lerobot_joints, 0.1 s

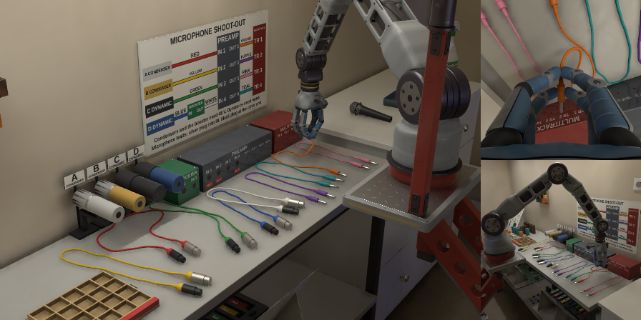R joints 30 51 96 0 33 -99, 704 -296 98, -1 0 -100, 37 93 0, 0, tips 19 -6 147, 18 6 148, -18 12 146, -18 -11 146. Torso joints 549. Base. Camera -308 1359 866, 56 -72 -41, -79 -62 0
{"j1.pos": 30.1, "j2.pos": 51.2, "j3.pos": 96.2, "j4.pos": -0.1, "j5.pos": 33.1, "j6.pos": -98.5, "grip.pos": 0, "thumb_x.pos": 18.9, "thumb_y.pos": -6.2, "thumb_z.pos": 147.4, "index_x.pos": 18.4, "index_y.pos": 6.2, "index_z.pos": 147.8, "middle_x.pos": -18.4, "middle_y.pos": 11.8, "middle_z.pos": 146.2, "ring_x.pos": -18.4, "ring_y.pos": -11.3, "ring_z.pos": 146.3, "t1.pos": 549.2, "forward.pos": 0.0, "left.pos": 0.0, "turn_left.pos": 0.0}

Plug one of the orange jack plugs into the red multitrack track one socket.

{"j1.pos": 29.4, "j2.pos": 53.8, "j3.pos": 93.5, "j4.pos": -0.4, "j5.pos": 33.2, "j6.pos": -114.3, "grip.pos": 0, "thumb_x.pos": 18.4, "thumb_y.pos": 14.2, "thumb_z.pos": 136.2, "index_x.pos": 18.4, "index_y.pos": -22.6, "index_z.pos": 130.5, "middle_x.pos": -18.4, "middle_y.pos": -14.7, "middle_z.pos": 132.6, "ring_x.pos": -18.4, "ring_y.pos": 14.8, "ring_z.pos": 132.8, "t1.pos": 549.2, "forward.pos": 0.0, "left.pos": 0.0, "turn_left.pos": 0.0}
